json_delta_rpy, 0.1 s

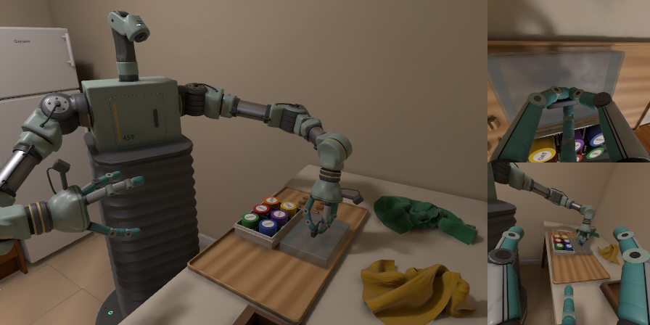R 472 -123 1065, -14 99 -7, 96 11 -27, 142, tips 0 -82 147, 71 41 147, -71 41 147. L 558 380 856, 10 -22 -97, 80 -56 21, 7, tips 0 7 146, 6 -3 146, -18 -11 147. Base. Camera 1115 -216 1384, -80 48 -37, 52 86 -1

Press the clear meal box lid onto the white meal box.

{"left": {"grip": 0.07, "thumb": {"thumb_x": 0.0, "thumb_y": 1.9, "thumb_z": 1.8}, "index": {"index_x": 2.0, "index_y": -1.3, "index_z": 2.4}, "middle": {"middle_x": -2.1, "middle_y": -1.4, "middle_z": 2.2}}}
